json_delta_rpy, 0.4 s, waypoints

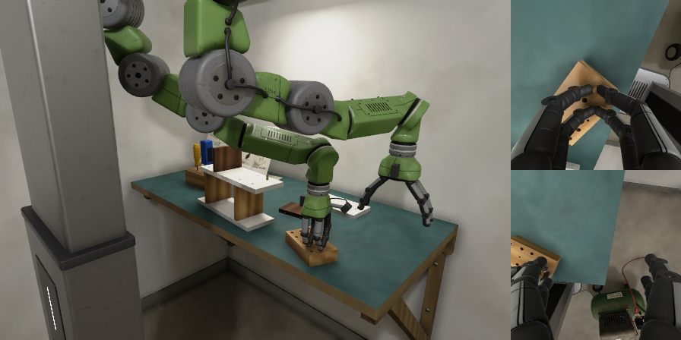R 527 -326 171, 0 1 -100, 14 -99 0, 126, tips 18 -79 144, 18 79 144, -18 79 143, -18 -79 144. L 432 -159 52, 1 -1 -100, -97 -25 0, 3, tips 18 8 146, 18 -12 147, -18 -7 146, -18 5 146. Base. Camera -261 -629 503, 67 69 -28, 72 -70 0

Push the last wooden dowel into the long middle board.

{"right": {"position": {"x": 1.5, "y": 0.5, "z": -38.2}, "thumb": {"thumb_x": 0.1, "thumb_y": 0.0, "thumb_z": 0.0}, "index": {"index_x": 0.0, "index_y": 0.2, "index_z": -0.1}, "middle": {"middle_x": 0.0, "middle_y": 0.1, "middle_z": -0.1}, "ring": {"ring_x": 0.0, "ring_y": -0.8, "ring_z": 0.1}}, "left": {"position": {"x": 0.6, "y": 3.5, "z": 39.8}, "rotation": {"roll": 0.4, "pitch": -0.2, "yaw": 0.5}, "grip": 0.00, "thumb": {"thumb_x": 0.0, "thumb_y": -6.7, "thumb_z": -2.9}, "index": {"index_x": 0.0, "index_y": 10.3, "index_z": -3.9}, "middle": {"middle_x": 0.0, "middle_y": 8.8, "middle_z": -3.8}, "ring": {"ring_x": 0.0, "ring_y": -9.7, "ring_z": -4.8}}}
